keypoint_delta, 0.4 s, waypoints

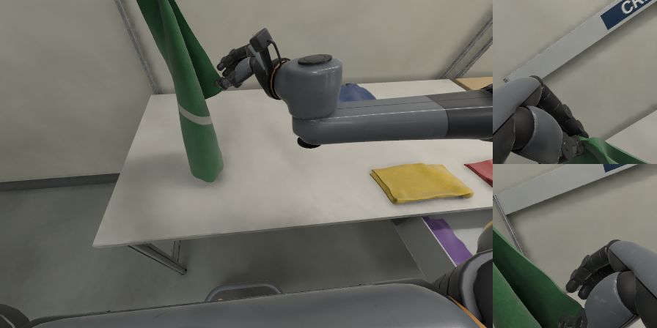R -53 203 405, -83 49 26, 19 -19 96, 28, tips 17 27 122, 26 70 124, 6 73 124, -15 72 121. L -154 28 405, 6 93 35, 11 35 -93, 0, tips 14 -42 123, 24 -50 125, 6 -52 125, -13 -47 121. Base. Head -5 52. Camera 1365, 0 79 61, 100 0 0

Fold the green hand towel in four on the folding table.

R480512506499500494501498506t500495501i500502500m500500501r500500500 L500500500501501496500498504t508460476i498525487m500514493r500499500 B500500500
